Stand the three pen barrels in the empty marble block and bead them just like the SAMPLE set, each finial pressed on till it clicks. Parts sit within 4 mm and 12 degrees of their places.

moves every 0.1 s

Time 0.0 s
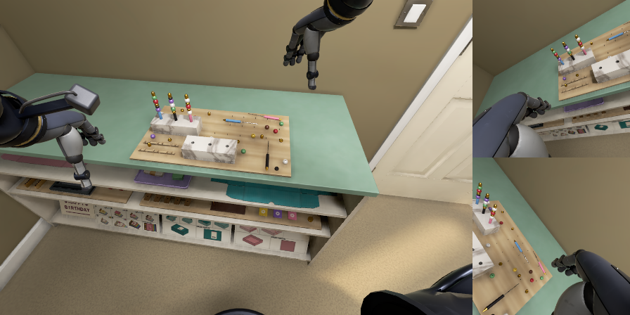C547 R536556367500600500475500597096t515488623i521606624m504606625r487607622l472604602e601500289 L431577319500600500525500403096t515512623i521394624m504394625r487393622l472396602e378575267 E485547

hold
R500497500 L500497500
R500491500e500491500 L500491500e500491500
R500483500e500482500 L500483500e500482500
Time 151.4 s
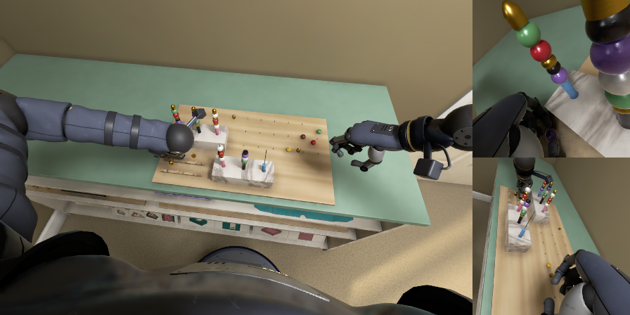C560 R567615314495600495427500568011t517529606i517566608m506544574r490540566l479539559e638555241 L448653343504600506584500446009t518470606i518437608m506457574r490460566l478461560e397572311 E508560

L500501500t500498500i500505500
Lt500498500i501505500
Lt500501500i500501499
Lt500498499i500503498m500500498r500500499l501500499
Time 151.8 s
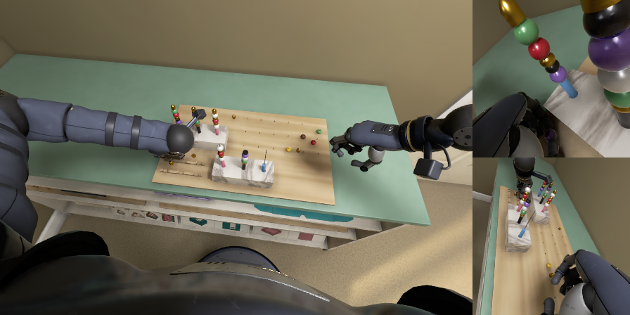C560 R567615314495600495427500568011t517529606i517566608m506544574r490540566l479539559e638555241 L448654343504600506584500446006t518469606i518440609m506457574r490460566l478461560e397572311 E508560

Lt501496498i501504497m500500497r500500497l501500497
L500499500m500500497
L500493500t500495498i501506498m500500497r500500497l501500497
L500485500500501500500t499497499i500505499m500500497r500500497e497490501
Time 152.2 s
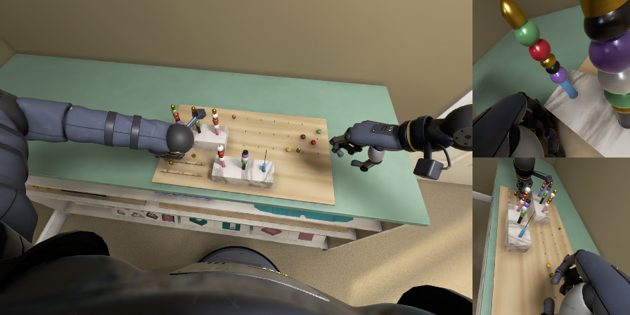C560 R567615314495600495427500568011t517529606i517566608m506544574r490540566l479539559e638555241 L448652343504600506584500446004t518468606i518440607m507457570r490460563l479461556e396571311 E508560

L500480500500505500500t499499499i500503499m500500497r500500497l500500498
L501477499500509500500t500499499m500500497r500499498l500499498
L505476498500513500500m500499498
L510476497500517500500i501504498l500499499
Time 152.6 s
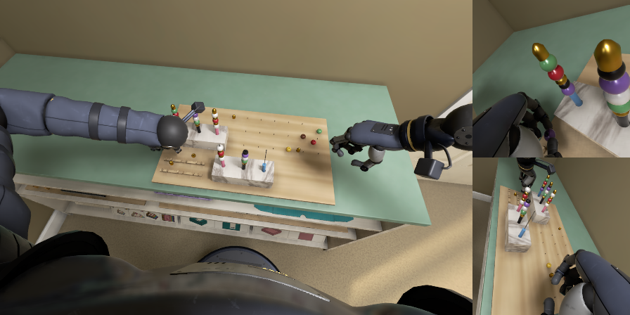C560 R567615314495600495427500568011t517529606i517566608m506544574r490540566l479539559e638555241 L448644343504600505579500438004t518468606i518440608m507457567r491460560l479460554e393565310 E508560

L515476496500518500500
L518476495500518500500e499485501
L519476495500519500500
L519476495500519500500
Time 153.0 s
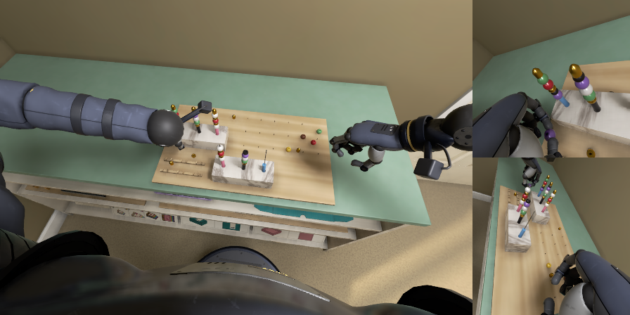C560 R567615314495600495427500568011t517529606i517566608m506544574r490540566l479539559e638555241 L456632341506600504556500417005t518468606i518440608m507456566r491459560l479459554e391559310 E508560

L519476495500518500500
L519475495500518500500
L520476494500518500500
L522478494500518500500e502486503
